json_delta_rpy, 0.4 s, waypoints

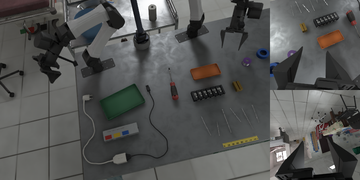R 121 -536 142, 28 -75 -60, 95 29 7, 75. L 319 364 125, 52 -37 -77, -66 -75 -8, 75. Camera 859 -240 1015, -49 8 -87, 34 93 -11

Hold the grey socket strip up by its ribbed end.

{"right": {"position": {"x": 8.4, "y": 4.5, "z": -2.8}, "rotation": {"roll": 0.5, "pitch": 1.3, "yaw": 3.3}}}
